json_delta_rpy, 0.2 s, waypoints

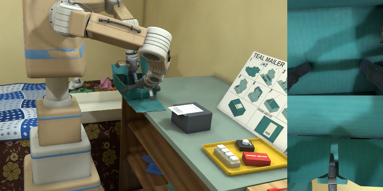R 379 -47 861, 2 79 -61, -100 2 -1, 126, tips 0 -88 137, 0 85 139. L 391 91 838, 11 0 -99, 4 100 0, 73, tips 0 46 146, 0 -44 145. Base. Camera -111 -1331 1336, 35 87 -34, 94 -35 5

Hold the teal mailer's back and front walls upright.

{"right": {"position": {"x": -0.3, "y": 0.7, "z": -0.4}, "rotation": {"roll": 0.0, "pitch": 0.2, "yaw": 0.1}, "thumb": {"thumb_x": 0.0, "thumb_y": -1.0, "thumb_z": 0.0}, "index": {"index_x": 0.0, "index_y": 3.0, "index_z": -2.0}}, "left": {"position": {"x": -0.3, "y": 1.5, "z": -3.3}, "rotation": {"roll": 0.2, "pitch": 0.1, "yaw": 0.2}, "grip": 0.57, "thumb": {"thumb_x": 0.0, "thumb_y": -1.0, "thumb_z": 0.3}, "index": {"index_x": 0.0, "index_y": 0.0, "index_z": 1.1}}}
